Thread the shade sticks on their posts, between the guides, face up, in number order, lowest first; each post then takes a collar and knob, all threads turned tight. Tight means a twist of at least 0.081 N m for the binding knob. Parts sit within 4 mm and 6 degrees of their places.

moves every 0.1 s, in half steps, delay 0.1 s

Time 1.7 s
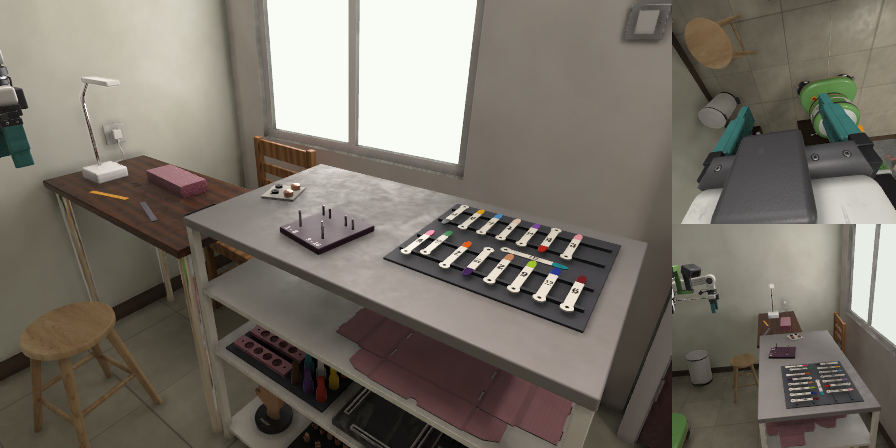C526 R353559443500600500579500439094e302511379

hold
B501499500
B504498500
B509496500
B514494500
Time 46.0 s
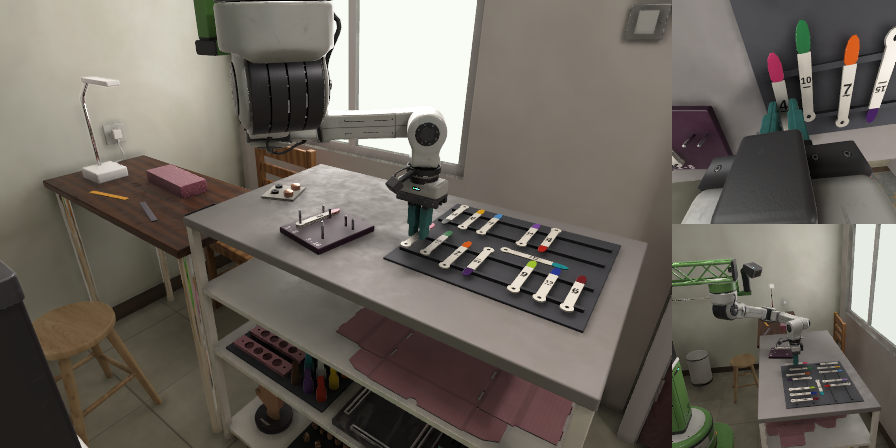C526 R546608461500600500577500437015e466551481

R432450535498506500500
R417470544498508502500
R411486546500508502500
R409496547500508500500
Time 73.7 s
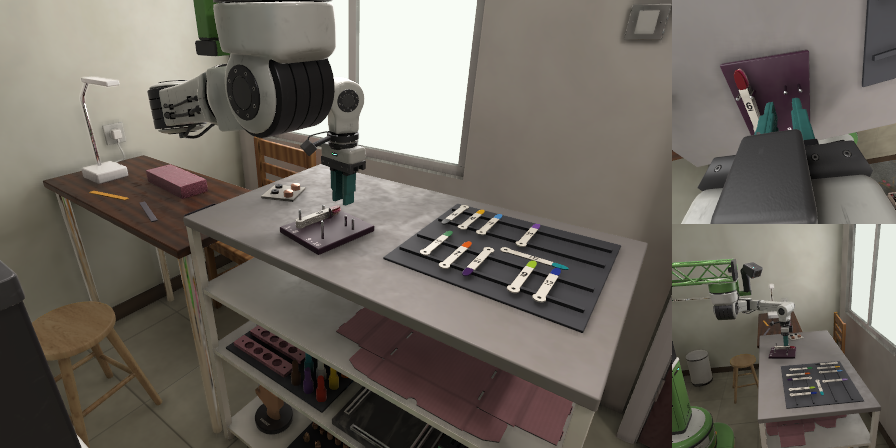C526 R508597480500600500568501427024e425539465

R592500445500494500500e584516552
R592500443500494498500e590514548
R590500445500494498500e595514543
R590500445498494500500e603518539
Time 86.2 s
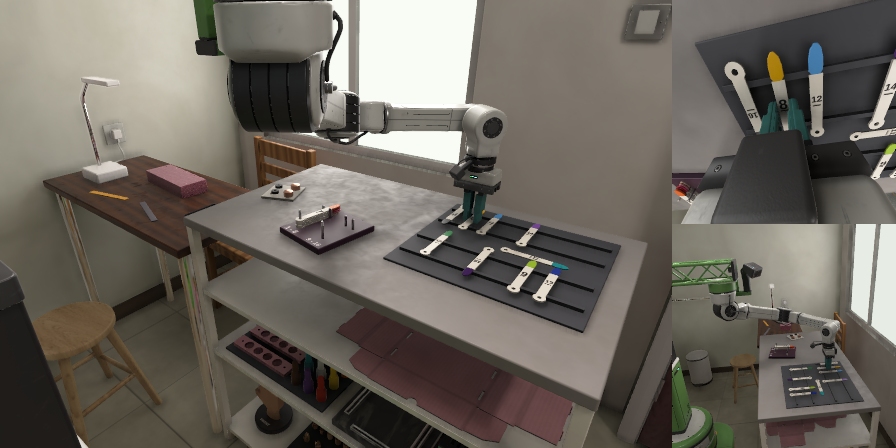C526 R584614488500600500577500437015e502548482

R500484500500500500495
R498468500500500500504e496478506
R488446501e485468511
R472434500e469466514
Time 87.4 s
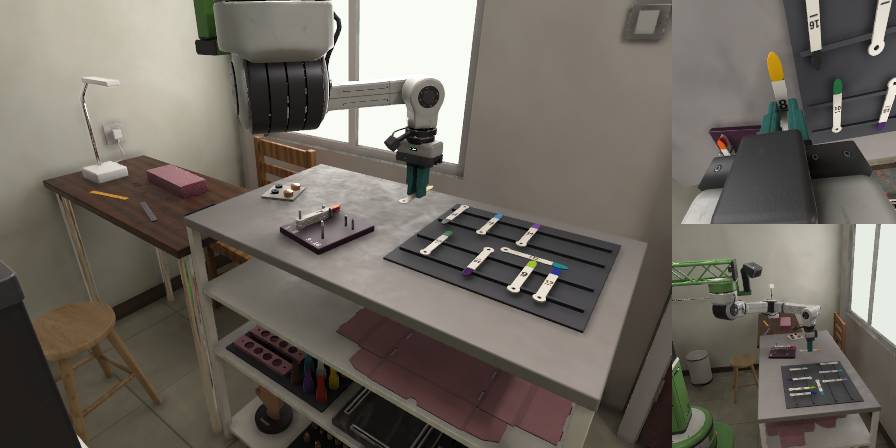C526 R546597489501600501573500432015e466540484

R388500502498506502500
R388500502500506502500
R388500502500506500500
R388500502500506500500e402492443
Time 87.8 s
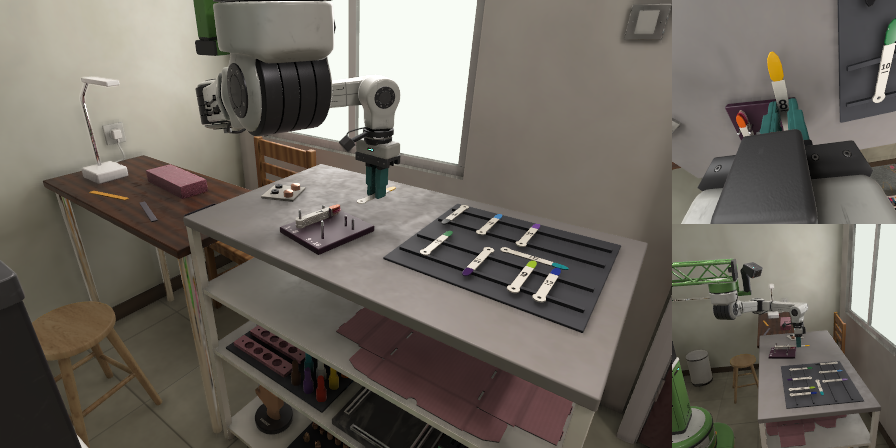C526 R523597490500600500570500428015e444540477

R388500500500506500500e407486438
R392500500500506502500
R406504501498504502500
R426508501498504500500
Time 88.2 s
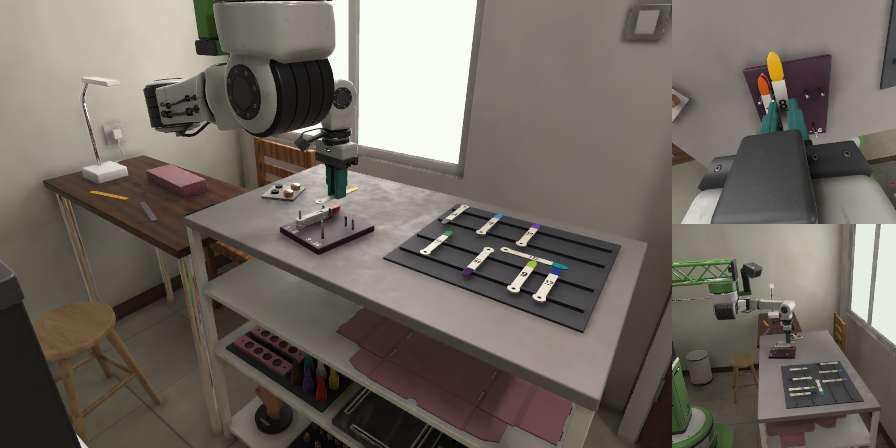C526 R499598490500600500567500425015e423538464

R452512501
R474514500
R490512501
R496508500
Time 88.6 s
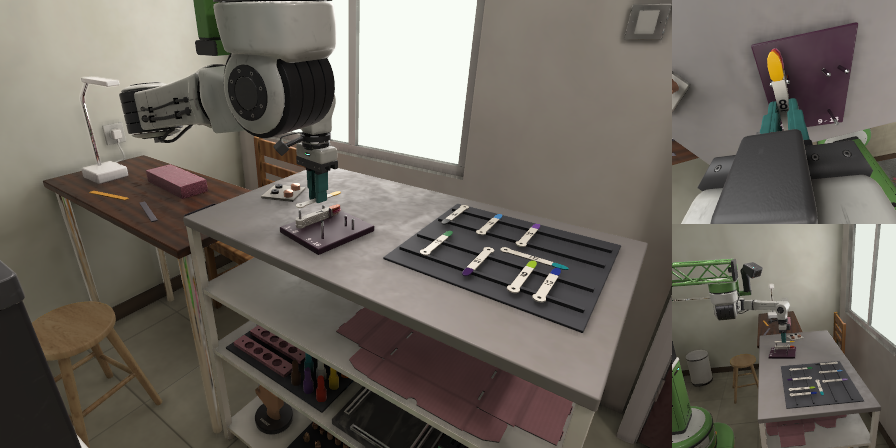C526 R490600491500600500565499424015e415539456

R500504500
hold
hold
R500500500
R500504500
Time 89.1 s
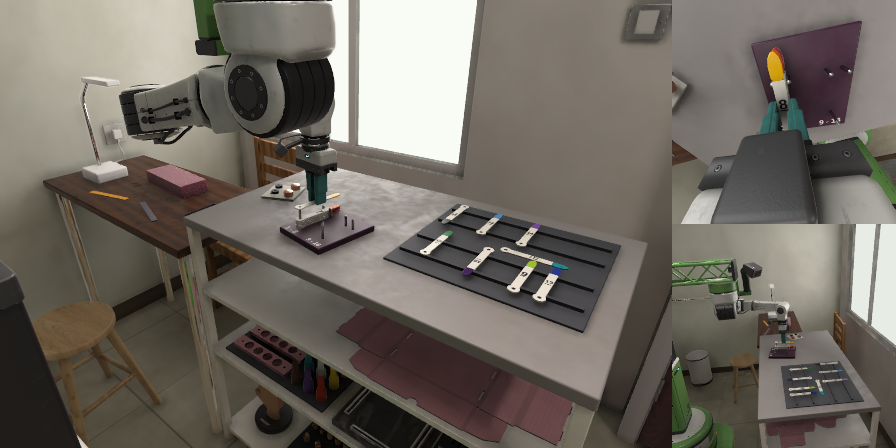C526 R490601491500600500566500424015e415540456

R498506500
R498508500
R500510500
R500512498
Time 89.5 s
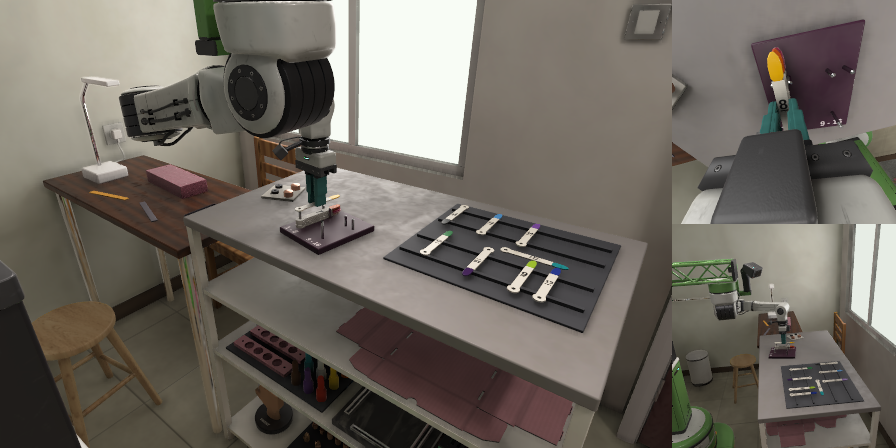C526 R490603491500600500566500424015e415540455

R500512498
R500510500
R500510500
R500512500
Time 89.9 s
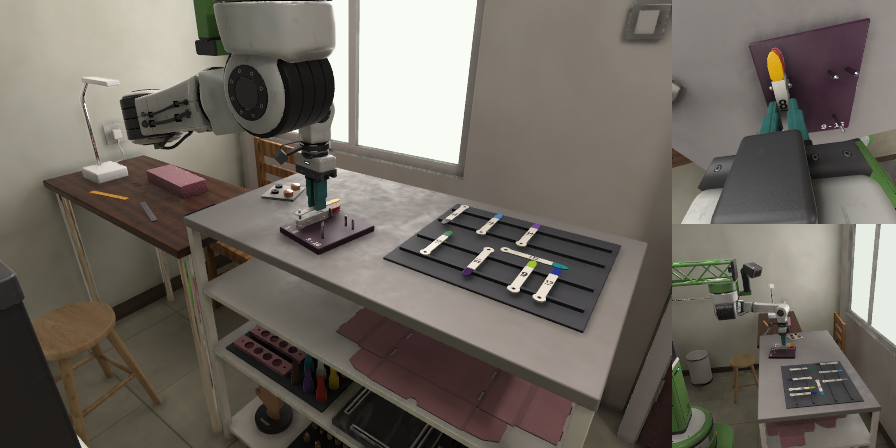C526 R490605491500600500566500424015e415542455

R500512500
R500510500
R500508500
hold
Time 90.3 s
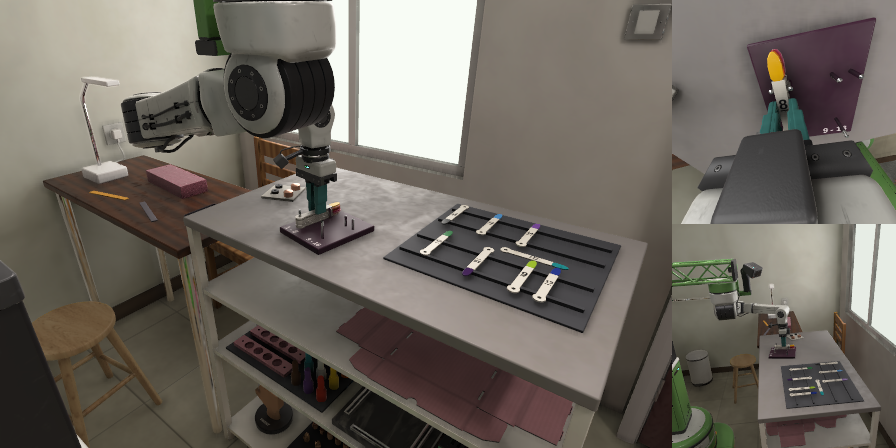C526 R490608491500600500566500425015e416543455

hold
hold
R500500498500502500510
R500500498500502500509
hold
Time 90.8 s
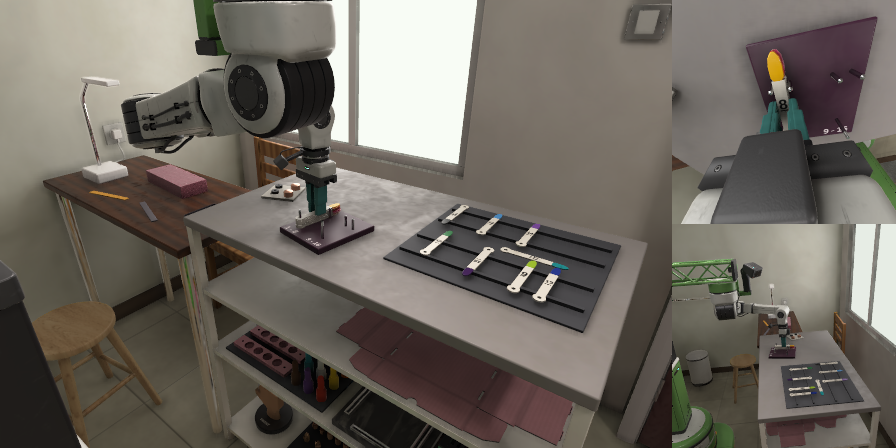C526 R490608491500600500565499424015e416544454

hold
hold
hold
hold
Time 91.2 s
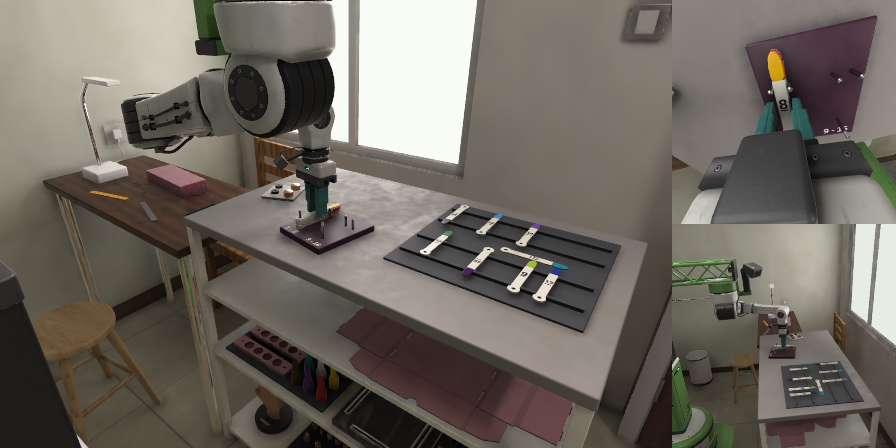C526 R490608491500600500565499424024e416544454

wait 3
R500484500
R504468500e499474508
R513456491500498500500e503470514
R531452482
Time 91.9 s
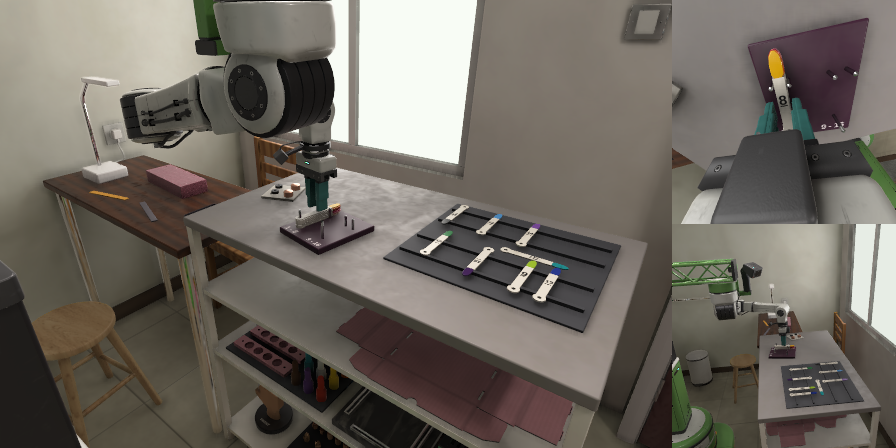C526 R490604491500600500565500424024e415541455

R556462464500498500500
R577480450500496502500
R588494444500494500500
R590498441
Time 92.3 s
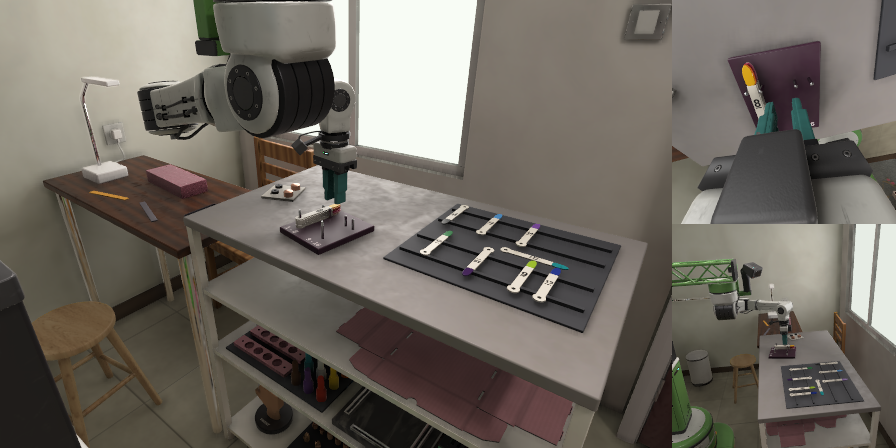C526 R503597482500600500567500426024e421539462

R588500442500496500500e576512553
R590500441500496500500e582514552
R590500441500496500500e592516550
R590500441500496500500e597520545
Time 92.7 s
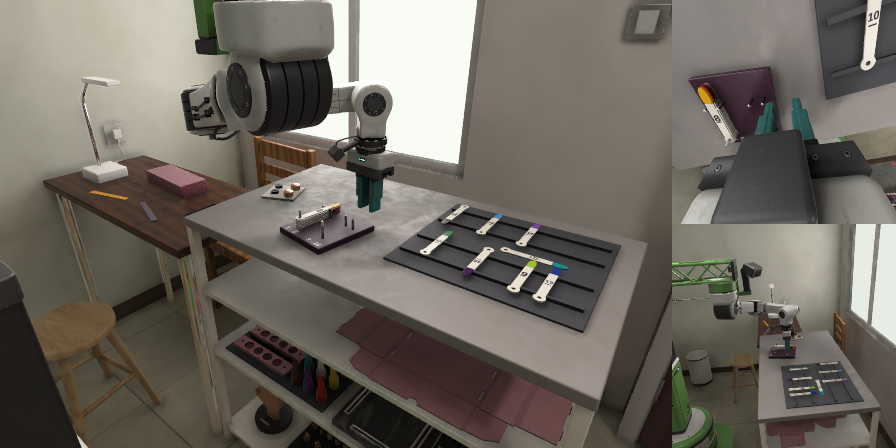C526 R522598470500600500569500428024e437542473

R588498444500494498500e603516539
R588500444500494498500e607514533
R588500442500496500500
R590500441500496500500
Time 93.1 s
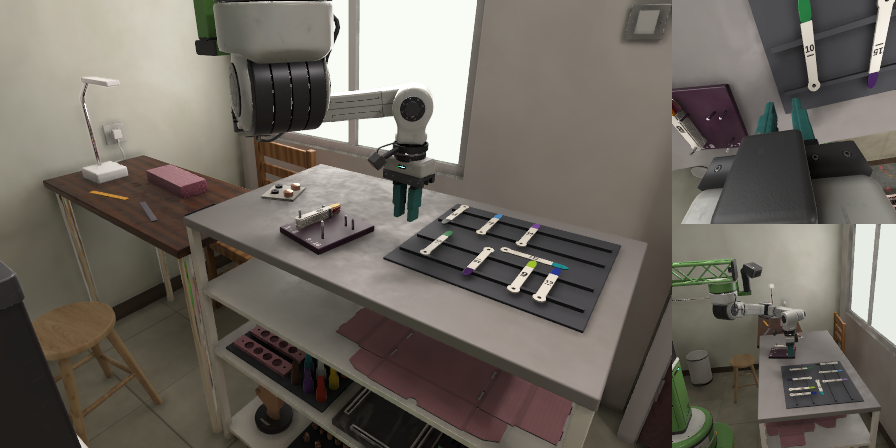C526 R541597457500600500572500431024e459546481

R590500441500496498500
R588498444500496498500e615508504
R588498442500496500500e614500500
R590500441500496500500
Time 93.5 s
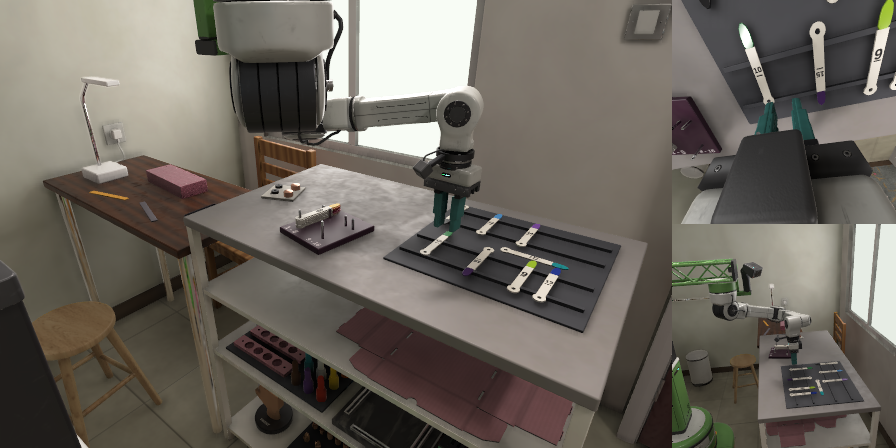C526 R560597445500600500574500433024e484549484

R590500441500496498500
R588502444500496498500
R586508444500496498500e598502471
R580520446500496500500e592504465
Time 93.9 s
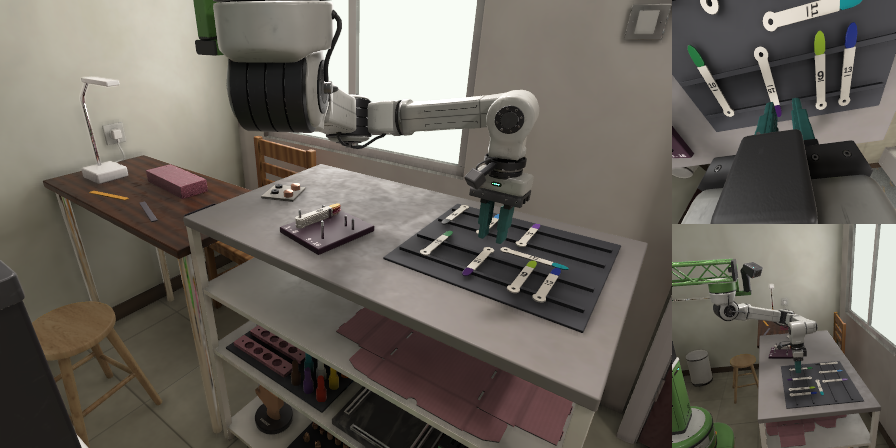C526 R578598433500600500576500435024e508549480

R561534460500496500500e564512469
R540544475
R519540489
R506530496
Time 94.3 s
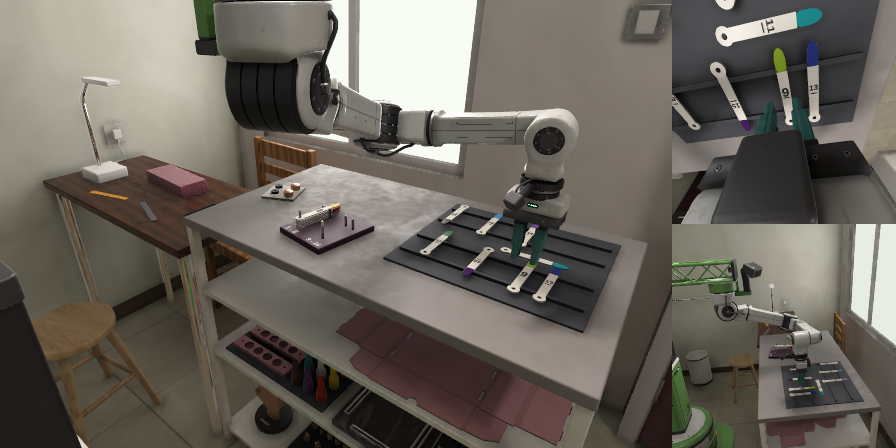C526 R590605425499600500578501437024e523552473

R500518500500500498500
R500510500
hold
hold
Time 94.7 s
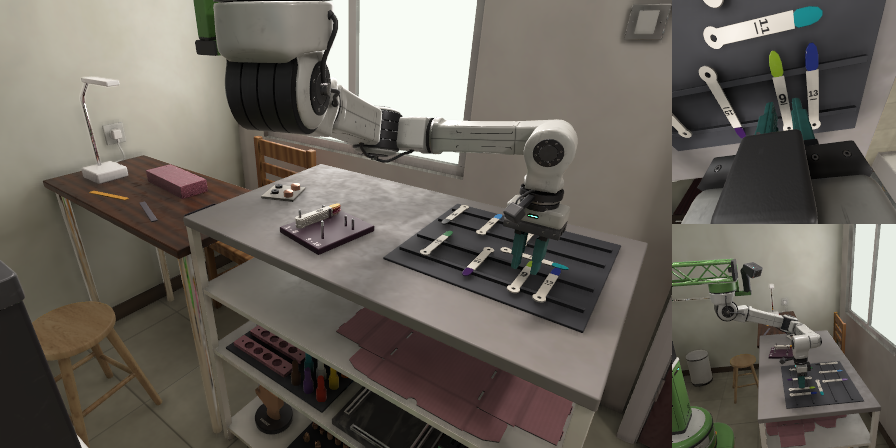C526 R590609425500600500578500437024e523554472

R500500500
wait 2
R498512500
R498524500
R498524500
R500516500
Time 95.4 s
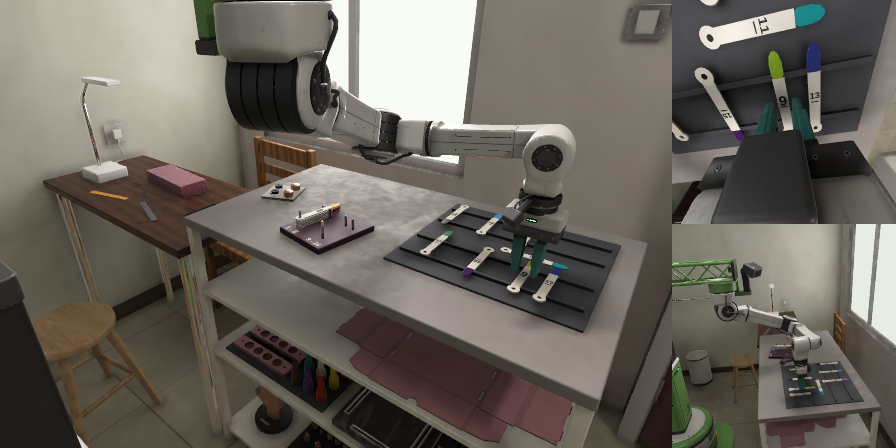C526 R590612425500600500578500437024e522556472

hold
R500502500
hold
R500498500500500500487
R500498500
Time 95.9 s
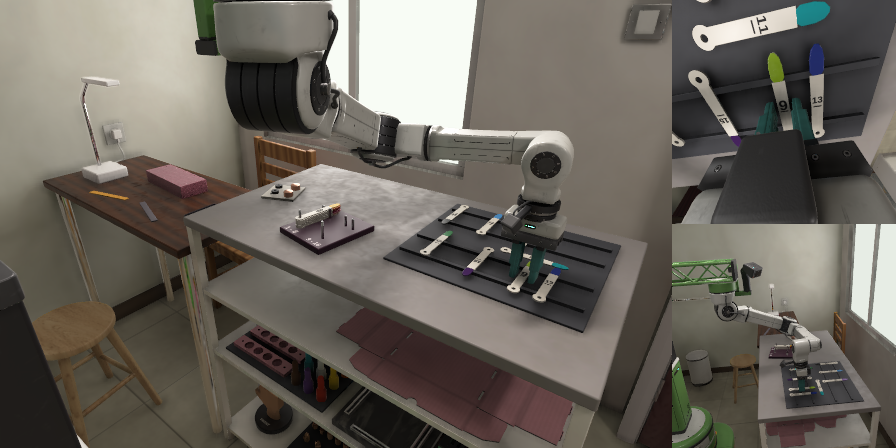C526 R590614425500600500578500437024e522557472

hold
hold
hold
hold
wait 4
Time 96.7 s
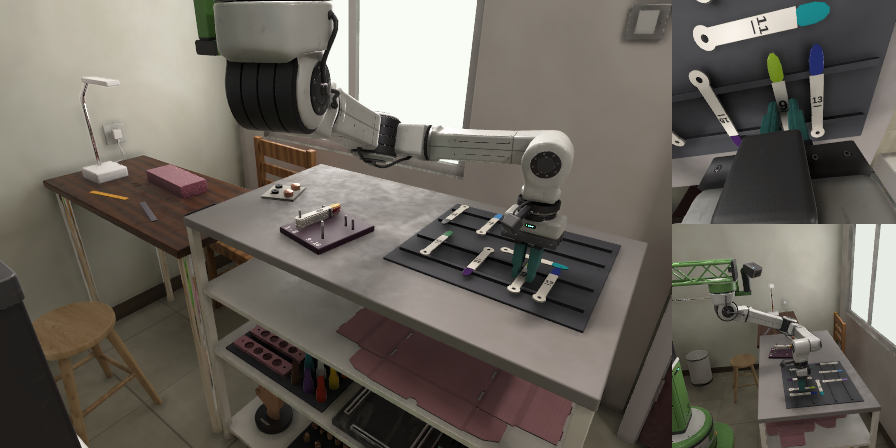C526 R590614425500600500578500437015e522557472

R500492500500500500495
R500476500500500500504
R494456502e501474512
R483438509500502500500e491466519
R462436523e470468526
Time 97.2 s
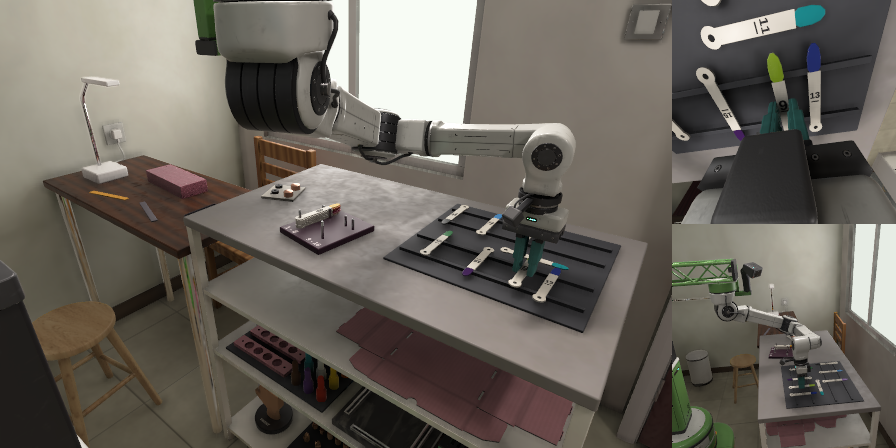C526 R590609425500600500578500437015e522554473

R435446539500504500500e436476535
R413464550500506502500e410486538
R406482555500506502500e396492533
R402496557500506502500e386496526
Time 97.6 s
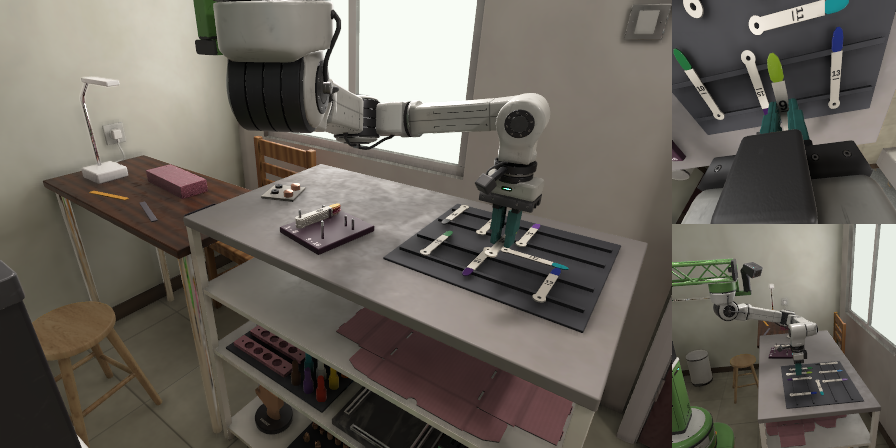C526 R578598433501600500576500435015e510549480

R402500557500506500500e377496519
R402500557500506500500e374494511
R402500557500506502500
R402500559500506502500
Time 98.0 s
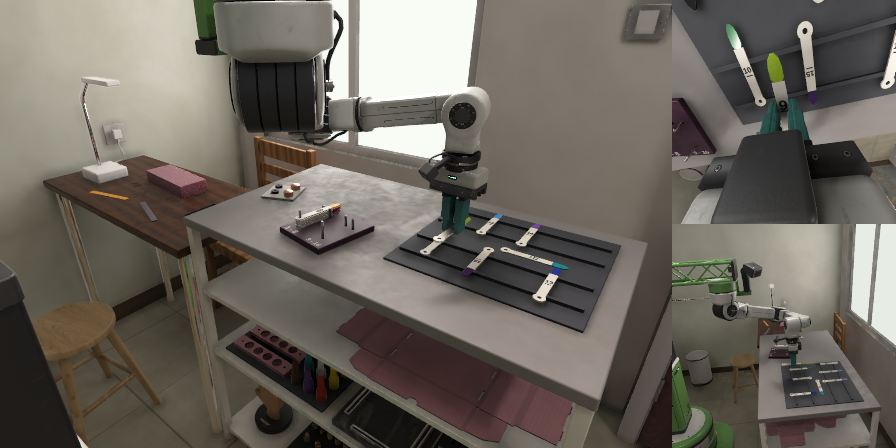C526 R557597445501600500573499431015e484548484

R402500557500506502500
R402498557500506502500e374482475
R402498557500506502500e377478467
R402500557500506500500e381478456
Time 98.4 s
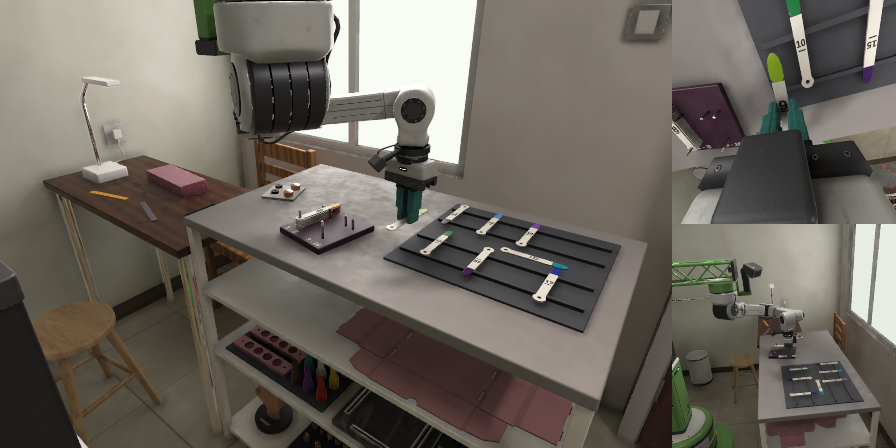C526 R536597457500600500570500428015e457546481

R402500557500506500500e388482448
R411500552e404482449
R427504543500504502500e427484457
R446506532
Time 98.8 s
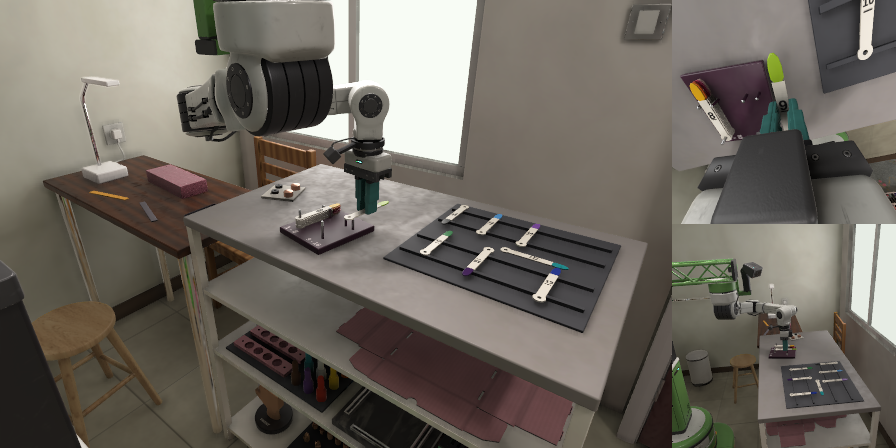C526 R516598469500600500567500426015e433542470

R465508520500502500500
R483510511
R494510504
R500508500
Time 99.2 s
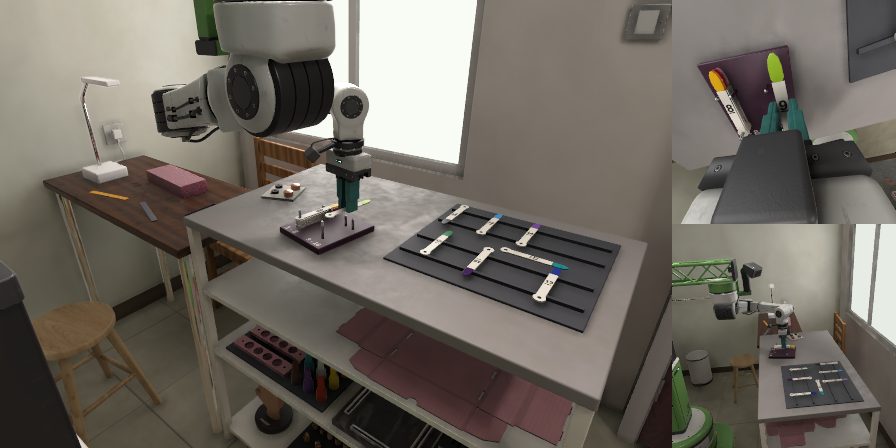C526 R508599474500600500565500424015e426541465

hold
hold
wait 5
R498500500
R492502501
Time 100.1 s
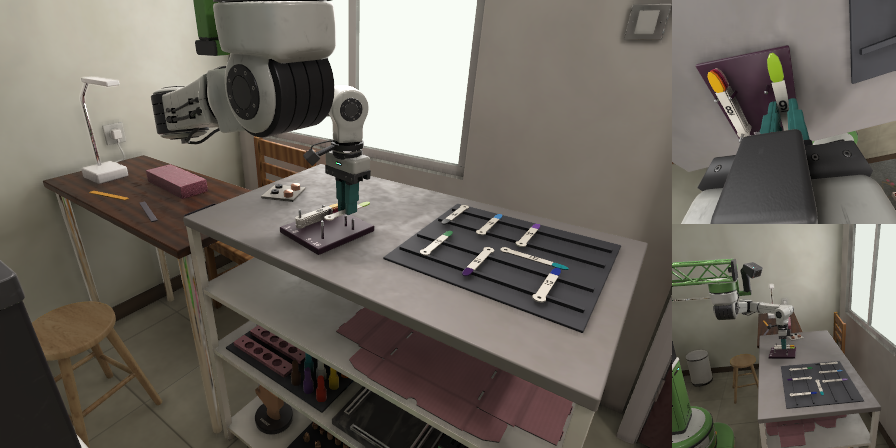C526 R508600474500600500565500424015e426542465

R490504501
R488504501
R488504503
R488504503
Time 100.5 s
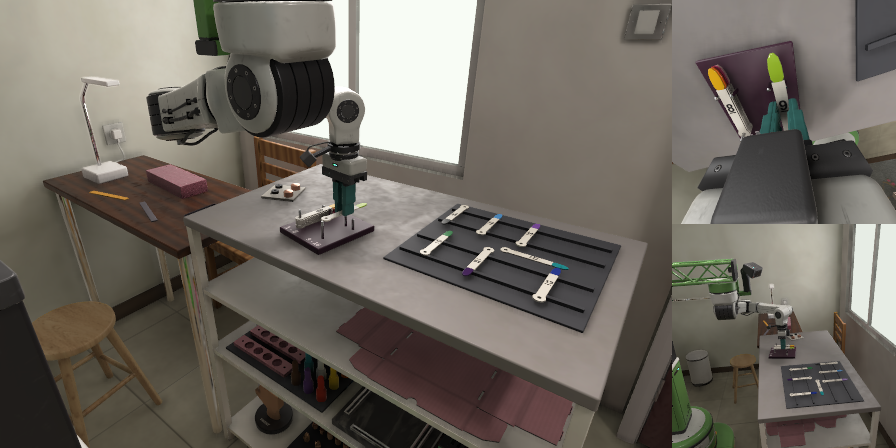C526 R506601475500600500565500424015e424542463

R490504501
R492504501
R496508500
R498510500
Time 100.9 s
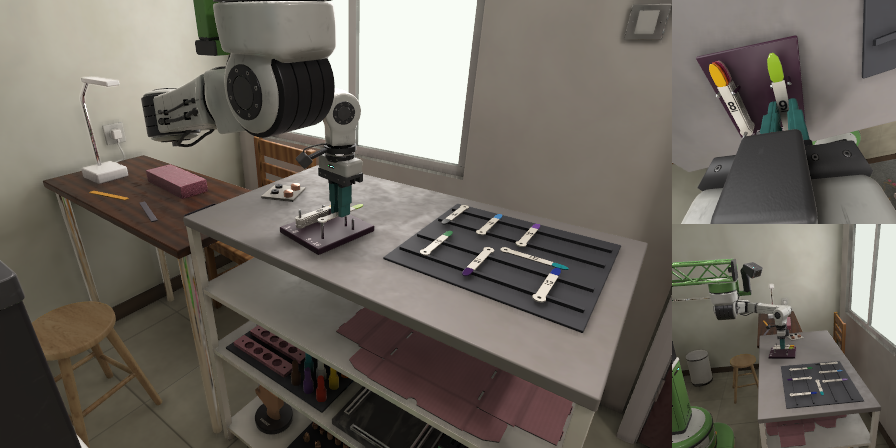C526 R504602475500600500565500424015e422542462

R500512500
R500510500
R500510500
R500510500
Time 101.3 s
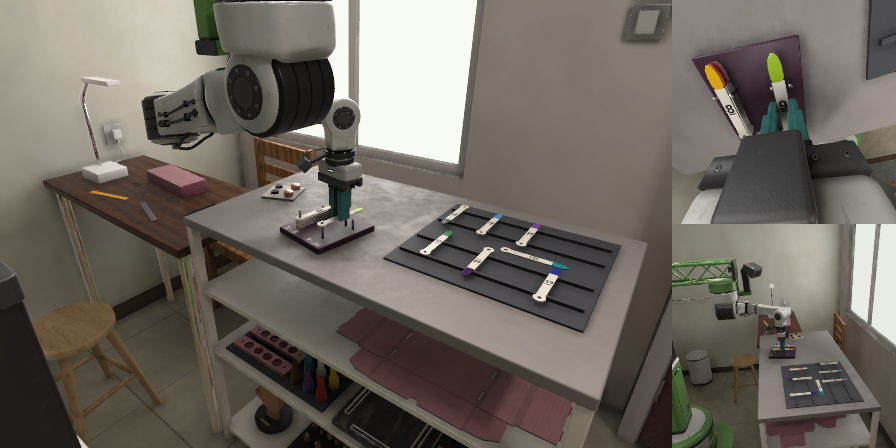C526 R504605475500600500565500424015e422544461

R500512500
R500512498
R500512498
R500510500
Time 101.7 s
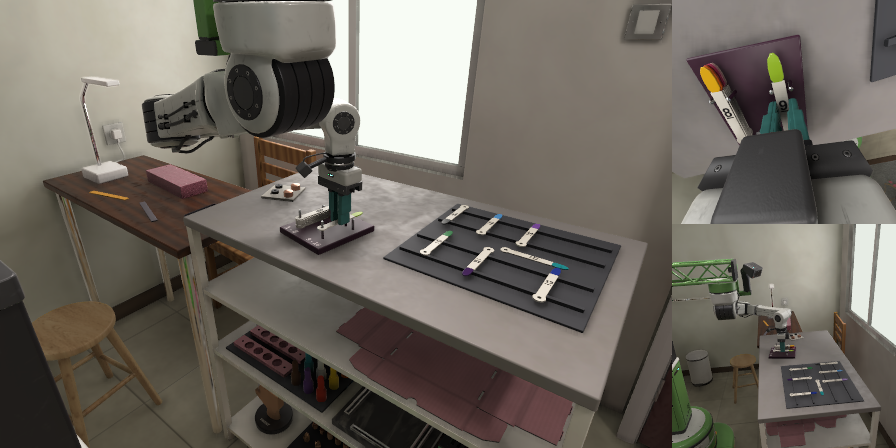C526 R504607475500600500565500424015e422545460

R500510500
R500510500
R500512500
R500512500
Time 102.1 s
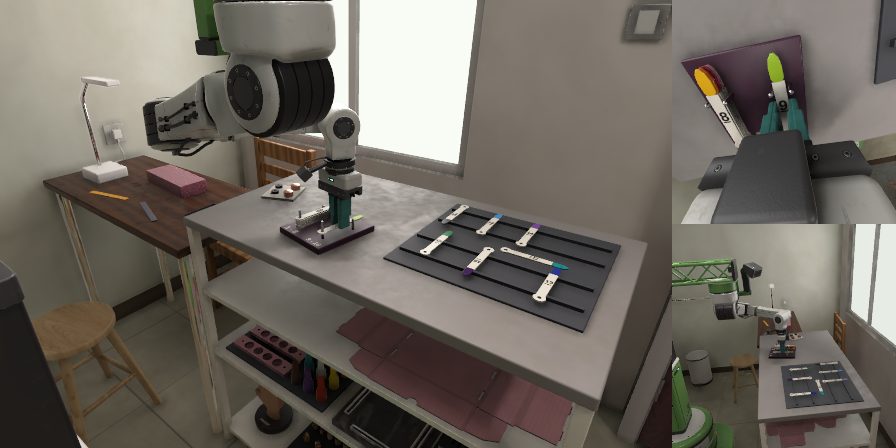C526 R504610475500600500565500424015e422547460

R500510500
R500510500
R500512500
hold
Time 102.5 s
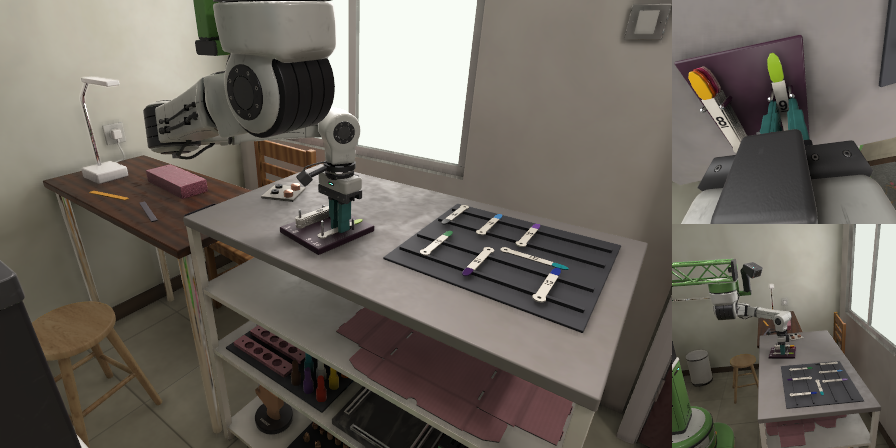C526 R504612475500600500565500424015e422548460

R500502500
hold
hold
R500500498500500500510
R500500498500500500509
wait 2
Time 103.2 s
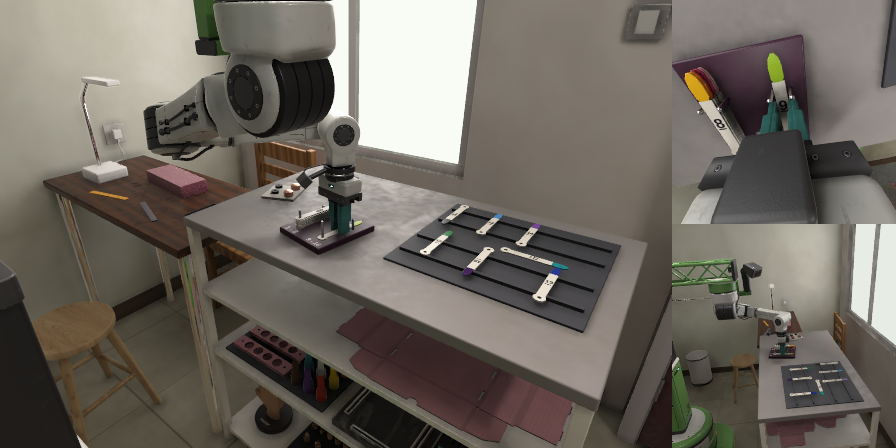C526 R504613475500600500565500424015e422549459

hold
hold
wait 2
R500484500
R502466500e501476510
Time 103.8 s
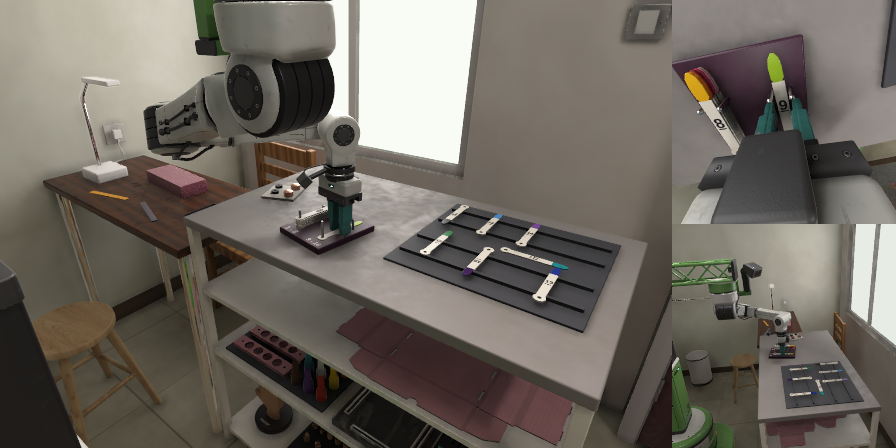C526 R504613475500600500565500424024e422549459

R510444497
R524434492500498500500
R557442482500494500500
R586460474500492500500
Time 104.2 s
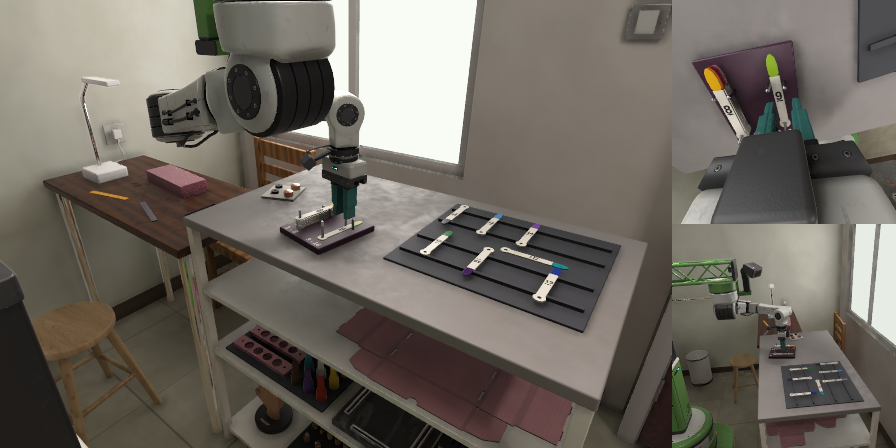C526 R507601474500600500566500425024e424543463

R606480468500492500500e605506569
R610492466500490500500e615508564
R610498466500490500500e620512554
R610500466500490500500e621514544
